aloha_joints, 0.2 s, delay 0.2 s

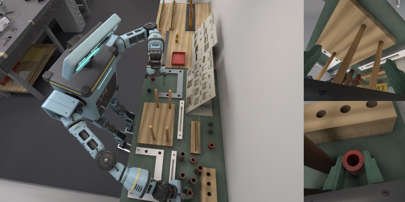R joints 84 31 -83 30 -63 27 -41, 755 -385 27, 73 23 -64, 29 -96 0, 31. L joints 97 59 -75 129 -84 69 -161, 381 148 215, 11 -49 -87, 78 58 -23, 110. Torso joints 485. Base. Camera 655 -449 1084, -25 46 -85, 94 34 -9
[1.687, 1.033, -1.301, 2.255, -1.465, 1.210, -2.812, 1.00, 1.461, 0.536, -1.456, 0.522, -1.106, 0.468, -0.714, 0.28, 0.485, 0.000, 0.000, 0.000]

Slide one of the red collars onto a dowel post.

[1.687, 1.033, -1.301, 2.256, -1.466, 1.210, -2.811, 1.00, 1.502, 0.586, -1.517, 0.618, -1.152, 0.456, -0.603, 0.00, 0.485, 0.000, 0.000, 0.000]
